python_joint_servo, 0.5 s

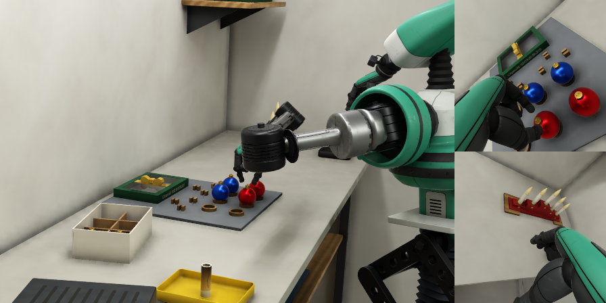R joints -3 124 25 124 95 -55 54, 471 -239 237, 0 0 -100, 100 0 0, 96, tips 15 -12 123, 21 106 124, 4 106 125, -13 107 122, -28 104 102. L joints 73 71 -69 134 43 -92 87, 455 258 88, 4 2 -100, -88 -47 -4, 11, tips 15 -29 125, 15 -65 126, 7 -43 74, -10 -40 66, -22 -39 60. Torso joints 235. Base. Camera -927 1533 609, 74 -64 -23, -65 -76 4
right.servo_j([-0.053, 2.172, 0.438, 2.167, 1.656, -0.960, 0.941])
right.gripper.move(0.096)
right.move_thumb(0.015, -0.012, 0.123)
right.move_index(0.021, 0.106, 0.124)
right.move_middle(0.004, 0.106, 0.125)
right.move_ring(-0.013, 0.107, 0.122)
right.move_little(-0.028, 0.104, 0.102)
left.servo_j([1.281, 1.246, -1.212, 2.331, 0.754, -1.600, 1.513])
left.gripper.move(0.011)
left.move_thumb(0.015, -0.029, 0.125)
left.move_index(0.015, -0.065, 0.126)
left.move_middle(0.007, -0.043, 0.074)
left.move_ring(-0.010, -0.040, 0.066)
left.move_little(-0.022, -0.039, 0.060)
torso.move(0.235)
base.move(0.000, 0.000, 0.000)

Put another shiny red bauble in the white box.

left.servo_j([1.252, 1.251, -1.231, 2.330, 0.708, -1.574, 1.528])
left.gripper.move(0.001)
left.move_thumb(0.015, -0.035, 0.125)
left.move_index(0.015, -0.059, 0.126)
left.move_little(-0.021, -0.040, 0.060)
